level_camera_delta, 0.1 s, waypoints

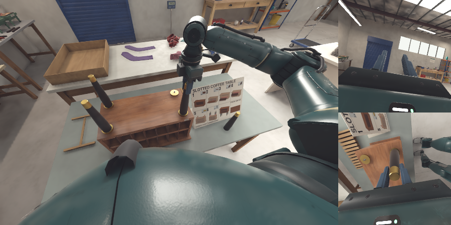R 75 323 381, 0 100 0, 29 0 -96, 27. L -392 -35 320, -18 -46 87, 98 0 20, 42. Base. Head -17 52. Camera 747, 0 79 61, 100 0 0

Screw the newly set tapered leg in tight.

R501500499500468500473 L500500500500500500500 B500501500 E496498
